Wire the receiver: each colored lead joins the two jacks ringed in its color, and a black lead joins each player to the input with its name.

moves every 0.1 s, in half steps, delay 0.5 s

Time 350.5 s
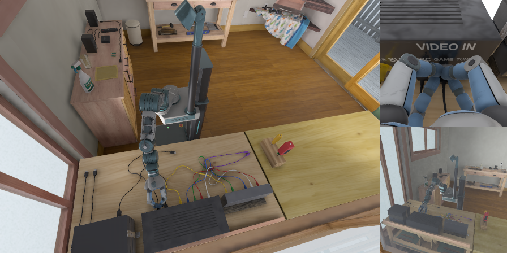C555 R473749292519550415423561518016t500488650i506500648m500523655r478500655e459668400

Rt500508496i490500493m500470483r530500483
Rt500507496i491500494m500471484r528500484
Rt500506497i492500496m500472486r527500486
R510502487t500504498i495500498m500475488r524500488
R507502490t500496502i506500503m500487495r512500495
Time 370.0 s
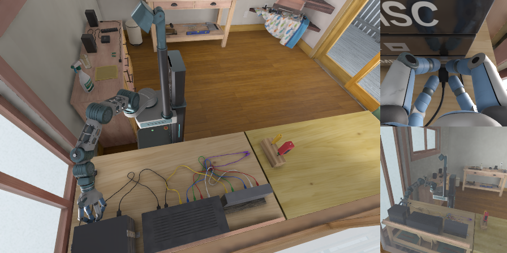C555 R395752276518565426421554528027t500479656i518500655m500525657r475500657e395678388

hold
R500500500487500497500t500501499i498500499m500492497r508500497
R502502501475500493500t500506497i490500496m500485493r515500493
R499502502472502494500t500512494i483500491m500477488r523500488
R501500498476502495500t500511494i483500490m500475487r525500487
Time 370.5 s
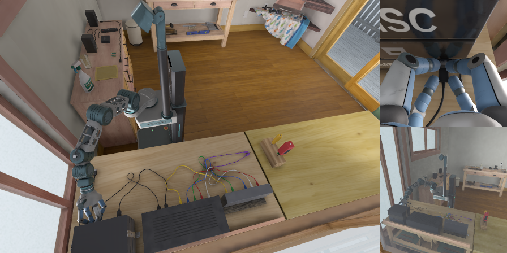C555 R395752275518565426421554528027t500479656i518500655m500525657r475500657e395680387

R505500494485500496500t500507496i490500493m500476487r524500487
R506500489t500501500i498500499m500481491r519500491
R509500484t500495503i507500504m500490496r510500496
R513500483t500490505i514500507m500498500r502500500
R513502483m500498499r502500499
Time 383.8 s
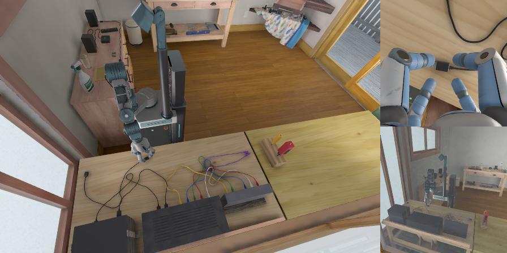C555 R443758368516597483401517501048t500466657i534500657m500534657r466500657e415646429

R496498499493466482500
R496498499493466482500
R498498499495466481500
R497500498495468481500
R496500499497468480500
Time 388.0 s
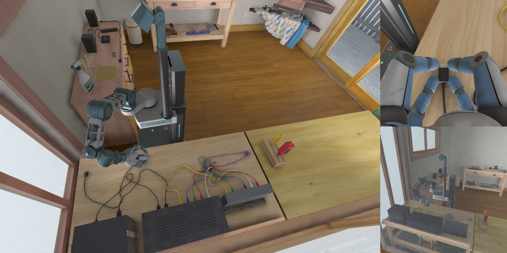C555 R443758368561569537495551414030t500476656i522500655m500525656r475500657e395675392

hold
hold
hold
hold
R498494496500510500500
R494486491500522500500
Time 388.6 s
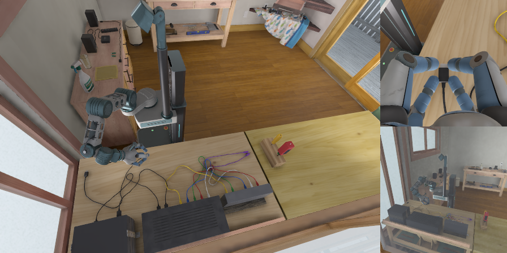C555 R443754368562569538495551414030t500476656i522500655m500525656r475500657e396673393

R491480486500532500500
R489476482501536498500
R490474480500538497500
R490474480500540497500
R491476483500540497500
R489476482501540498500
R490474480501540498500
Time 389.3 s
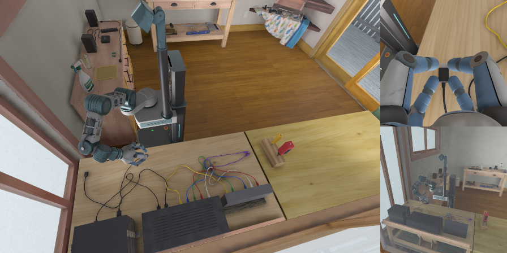C555 R442751365567569527481551416030t500476656i522500655m500525656r475500657e393668398

R490474480498540499500
R490476480498538499500
R490476480500538497500
R491476476500540497500
R489476474498540499500e506478545
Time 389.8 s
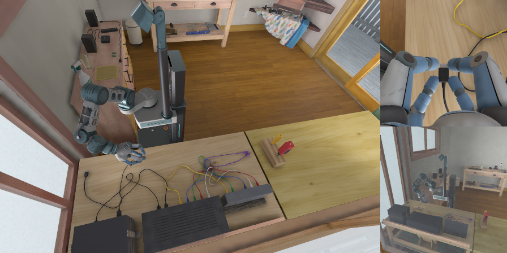C555 R440745360573568505457552427030t500476656i522500655m500525656r475500657e390662407

R486478472498540499500
R484478468498540499500
R486480462498540499500
R487482457498538499500
R480484450498538499500
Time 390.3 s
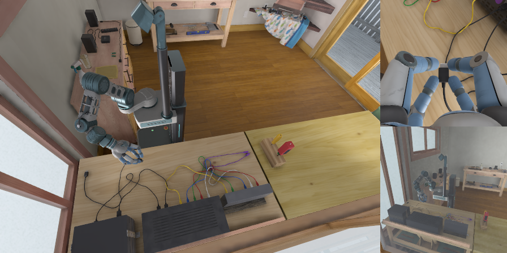C555 R438739353572566479435553446030t500476656i522500655m500525656r475500657e391654418

R475486438498540499500
R469490421498540499500
R465496408497538498500
R461500400497538500500
R459504396497538500500
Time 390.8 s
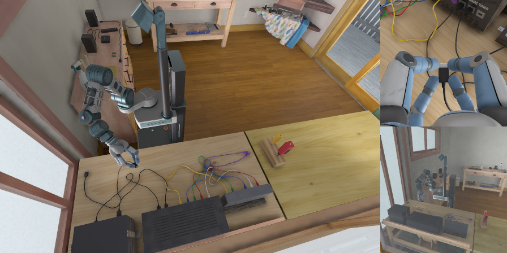C555 R433733342559565452420554474030t500476656i522500655m500525656r475500657e396649427

R459508396497534500500
R459514396499532502500
R459522396502530501500
R464528399502526501500
R467528415502522501500
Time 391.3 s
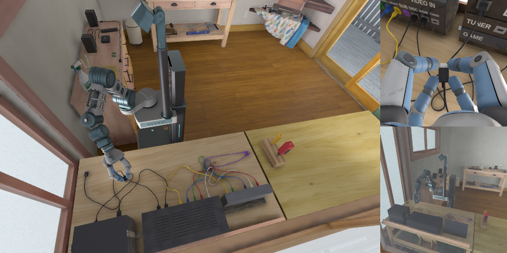C555 R424732319540564434416555502030t500476656i522500655m500525656r475500657e400651418

R475524438500516503500
R487512467499508502500
R496506489
hold
hold
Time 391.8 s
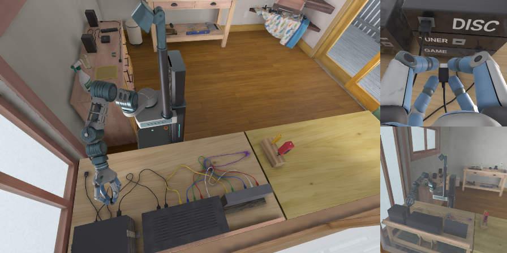C555 R413737293522564427420555524030t500476656i522500655m500525656r475500657e404660401

hold
hold
hold
hold
hold
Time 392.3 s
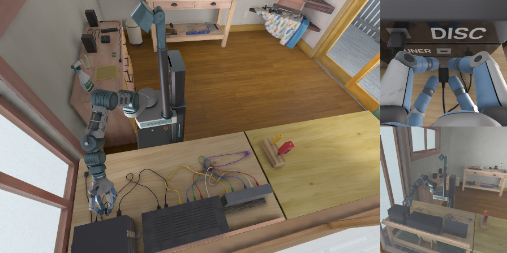C555 R411739286518564426421554528030t500476656i522500655m500525656r475500657e404663397

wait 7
R502498491
R505498481
R505500476
R505502481
R501500488
hold
hold
hold
hold
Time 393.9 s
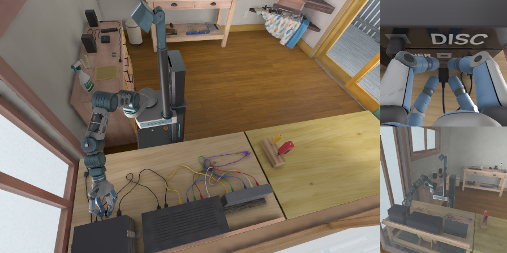C555 R411739283518565426421554528030t500476656i522500655m500525656r475500657e405665395

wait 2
R502500494
R504502488
R504502485
R503500490
R502498494
R502498494
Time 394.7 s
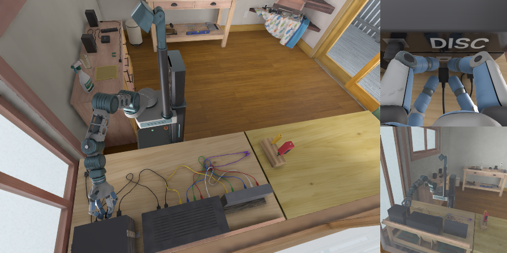C555 R412739281518564426421554528030t500476656i522500655m500525656r475500657e405666394

hold
hold
hold
hold
hold
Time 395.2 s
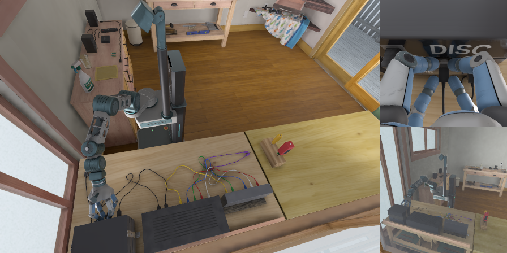C555 R412740279518564426421554528030t500476656i522500655m500525656r475500657e406668392

hold
R500498500487500497500t500502499i496500498m500493497r507500497
R499498502475500493500t500509496i485500493m500482492r518500491
R500496500472502494500t500517491i474500485m500471483r529500483
R501498498476502495500t500517490i475500484m500468480r532500480
R505498494t500511494i484500490
R507500488t500502499i496500498m500476487r524500487
R509498484t500496502i505500503m500484493r516500493
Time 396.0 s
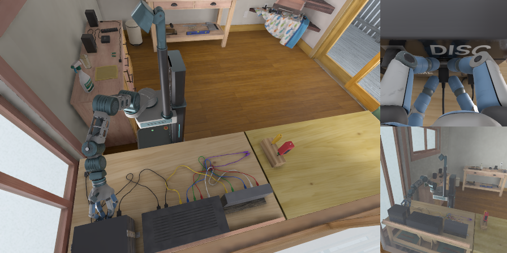C555 R412739279519560422421556525028t500477656i521500655m500525656r475500657e406667392

R512498484t500490504i513500506m500493497r507500497
R512500484t500487505i519500508m500500501r500500501
R512502484t500494503i510500505m500494498r506500498
R514502485t500505498i491500495m500480490r520500490
Rt500514493i476500485m500468481r532500481
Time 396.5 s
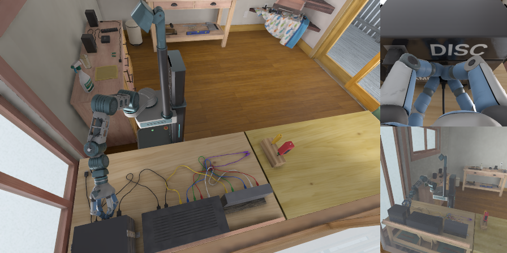C555 R413739278519549415423561518016t500487651i506500647m500523655r477500655e404668393

R514502485i476500485m500468481r532500481
Ri486500491
Ri490500494
Rr530500482
hold
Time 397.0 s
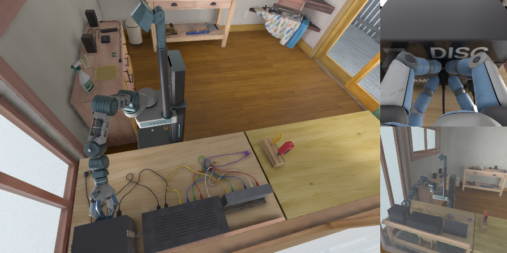C555 R413739277519550415423561519018t500486651i509500649m500523655r477500655e404668392

hold
R510502490t500505497i492500494m500471483r529500483
R508500493t500502499i497500498m500475487r524500487
R506500495t500492503i509500504m500489495r510500495
R505502496t500483506i522500509m500503501r497500501
R504502498t500483506i524500509m500506502r493500502
R502502504t500486506i518500507m500507503r493500503
R496502525t500487505i512500504m500506502r494500502
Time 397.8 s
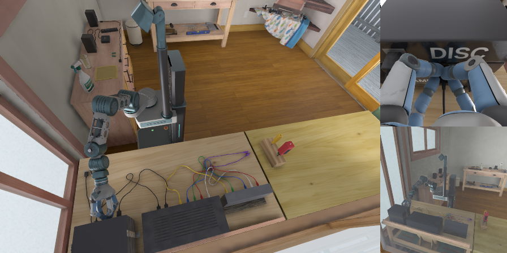C555 R413739277519550415423561519016t500488650i505500647m500523655r478500655e405668392

R490498546t500488505i510500504r497500501
R485484556510500503500t500495502i504500502m500501500r499500500
R486466552519500505500t500501500i500500501m500499500r501500500
R490458543526500505500t500504499i498500500
R492462537526500505500
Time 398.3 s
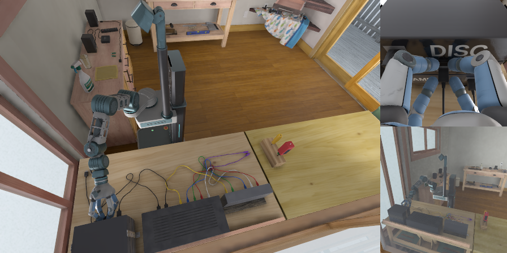C555 R412739278519549415423562518035t500475655i525500655m500529657r471500657e404668393

R495474524518500503500
hold
hold
hold
hold
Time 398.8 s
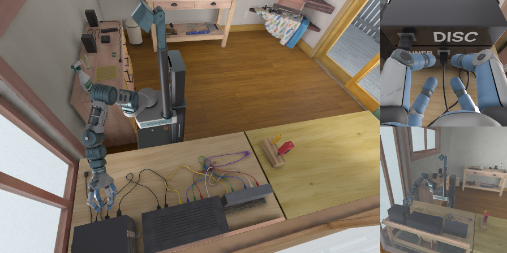C555 R410733291518560422422557525042t500469658i530500658m500530658r470500658e403659402

R503514492502500501500t500503499i496500499m500496499r504500499
R505528484t500510497i486500495m500486495r513500495
R505542476503500500500t500504498i494500498m500495498r505500498
R505546476503500500500t500509496i486500494m500486494r514500494
R505542481t500500501i499500500m500500501r500500501
R504534485t500507498i490500496m500490496r510500496
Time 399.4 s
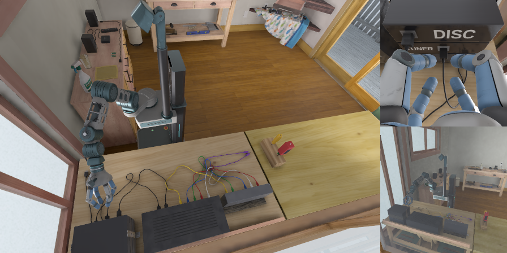C555 R409731293517564425421554528041t500470658i530500658m500530658r470500658e404657405

R503524490t500497503i507500504m500507504r493500504
R503518490t500501500i498500500m500498500r502500500
R502512494t500499502i504500504m500504504r496500504
R501508496t500502501i500500502m500500502r500500502
Rm500500502r500500502
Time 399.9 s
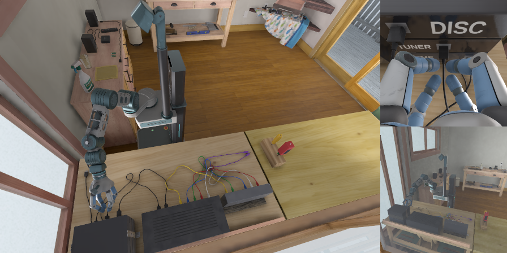C555 R410741288517566427421553529019t500479655i517500653m500518653r482500653e404662398

R501500498i501500501m500500501r500500501
R502498494t500507497i489500495m500489495r511500495
R503498490t500502500i499500500m500499500r501500500
R504498488t500505498i493500497m500492497r508500497
R505496486t500509496i488500494m500490495r510500495
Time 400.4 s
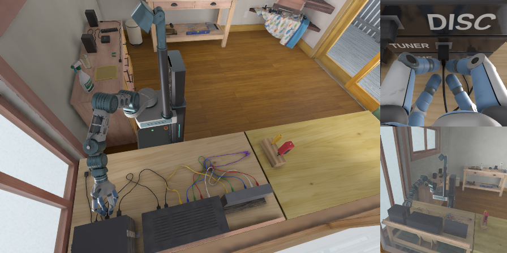C555 R411745286517566426421554529021t500479657i519500656m500519656r481500656e405665395

R508496483t500512494i484500492m500485492r515500492
R509496482m500487492
R509496479m500489493
R507498478i486500493m500490494
R510498477
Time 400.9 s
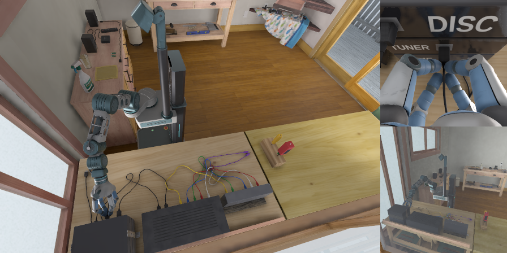C555 R411745285517566427421553529014t500482657i515500655m500515656r485500655e405666394

Rt500510495i487500494m500491495r509500495
hold
hold
R508500483t500509496i489500495m500493496r507500496
R505500486t500502499i498500499m500502500r498500500
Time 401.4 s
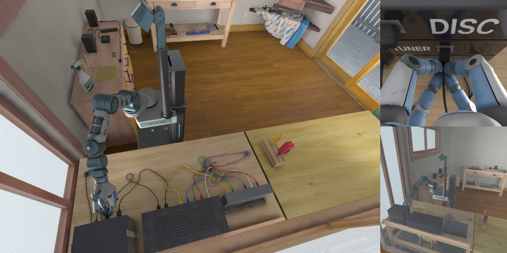C555 R412745284517566427421553529008t500483656i514500654m500510653r490500653e405667393

R504500491t500494500i509500502m500513503r487500503
R502500494t500491501i513500503m500516504r484500504
R502500497t500490501i515500504
R502496501t500490503i516500506
R498490506t500496501i518500506
R493478510t500500501i518500506
R489460517497500500500t500502500i517500505
R489446527497500500500i508500503
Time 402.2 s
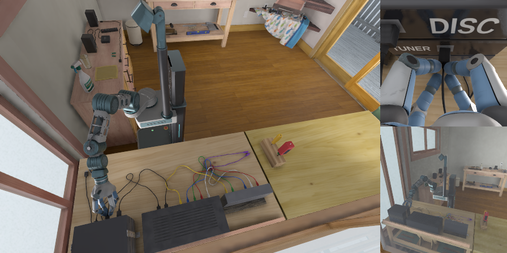C555 R412745284517566427421553529020t500480655i515500653m500519656r481500656e405666394

R492444534i496500499
R493450535i492500498
R496470522
Ri496500499
R502500501
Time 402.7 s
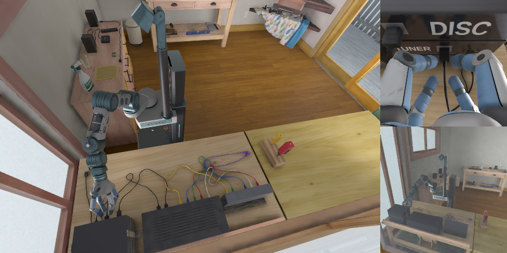C555 R410740287517565426421554529034t500473658i534500659m500526657r474500657e405661399

hold
Ri499500500
R492502514500496500500t500493500i507500500m500508500r492500500
R478506536504488501500
R460510565509482502500
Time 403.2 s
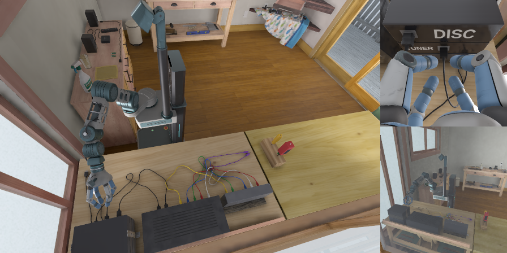C555 R409731293517565426421554529034t500473658i528500658m500526657r474500657e404657405

R450512585513476503500
R447516596516472505500
R443516598515470507500
R442516596515470507500
R441516591517468508500
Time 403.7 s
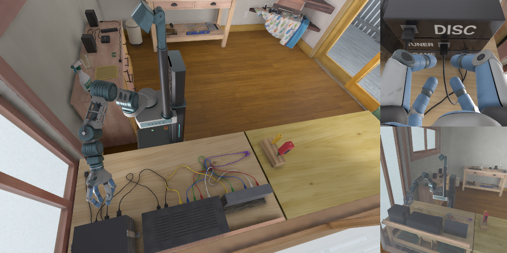C555 R406732298520566428419553526046t500467658i532500658m500532658r468500657e400655409

R443516582517466511500
R445516569517464511500
R448514558517464511500
R450514550516464512500
R452514544515464514500
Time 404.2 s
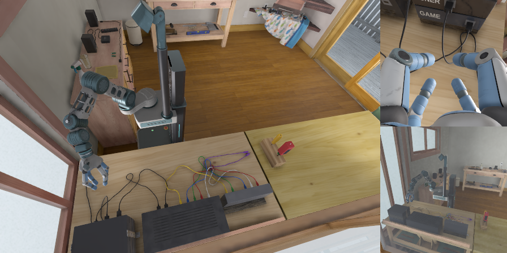C555 R394736320531575441412547513049t500466658i534500658m500534658r466500657e389654418

R452514539513464515500
R452514536512466517500
R455512533511466516500
R457512530511466516500
R458514526509466517500
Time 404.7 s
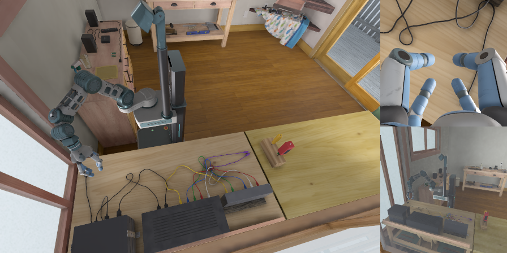C555 R379740339538586465407536488049t500466658i534500658m500534658r466500657e377658419

R460516520508466519500
R461518515505466519500
R464520508505466519500
R464522501504466518500
R470524487503466520500
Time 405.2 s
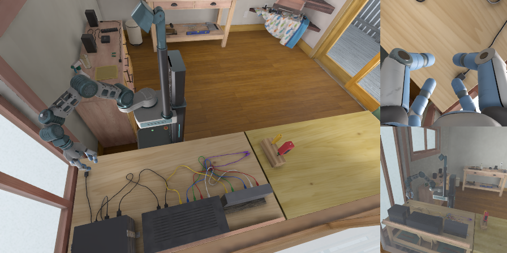C555 R367744348533593485411525463049t500466658i534500658m500534658r466500657e372663417

R471528475501466521500
R474530462499466522500
R476534452499466522500
R479534451498470519500
R486528459498476516500
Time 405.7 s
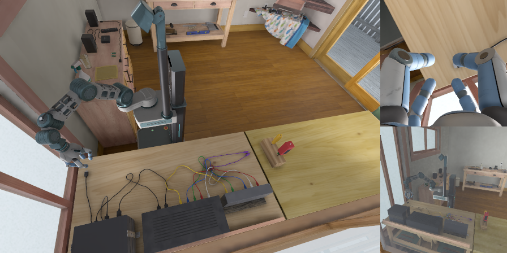C555 R357749351520598498423514437049t500466658i534500658m500534658r466500657e372667414

R491518473497484510500
R495508486498492506500
hold
hold
hold
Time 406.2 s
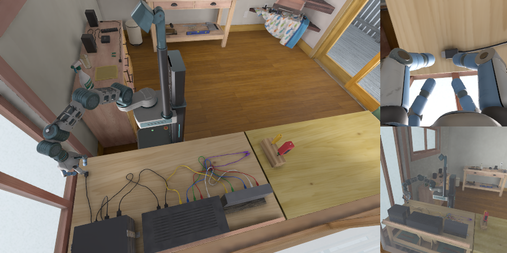C555 R350757341504600501443503418049t500466658i534500658m500534658r466500657e376676404

R514504501
R528510503499498502500
R536522505
R534530505500498500500
R522534504e503510502
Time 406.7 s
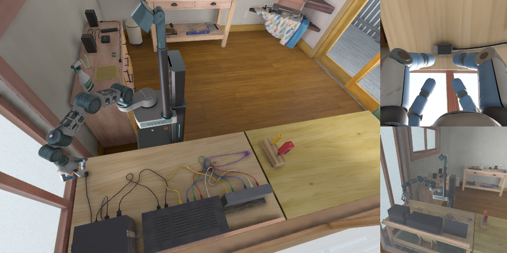C555 R349759339500600500448501415049t500466658i534500658m500534658r466500657e376677403

R509530502t500507500i494500500m500494500r506500500
R500520503t500503499i498500499m500498499r502500499
R500508500t500505498i493500498m500493498r507500498
Rt500506500i495500500m500495500r505500500
Rt500504501i493500501m500493501r508500501
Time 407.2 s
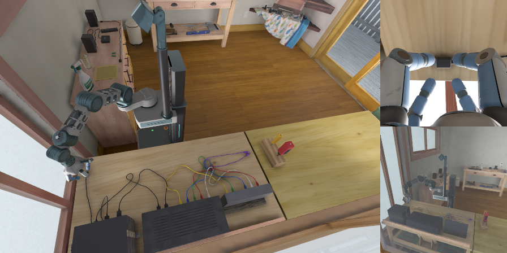C555 R356764340500600500449500414049t500466658i534500658m500534658r466500657e379676404

Ri498500501m500498501r502500501
Rt500504500i496500500m500496500r504500500
Rt500503499i497500499m500498499r502500499
Rt500504498i494500498m500494498r506500498
hold
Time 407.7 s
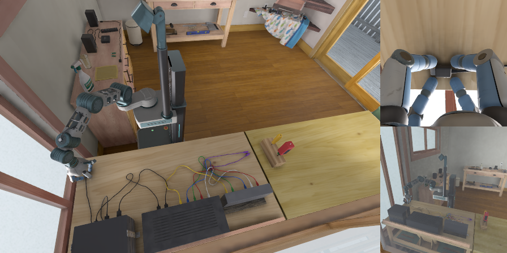C555 R357767340500600500449500414035t500473657i528500657m500528657r473500657e379677404

R500504500t500504499i494500498m500494498r506500498
Rt500504499
R505496504500504500500
R513480510500508500500
R528470519500518500500
R545474530500530500500
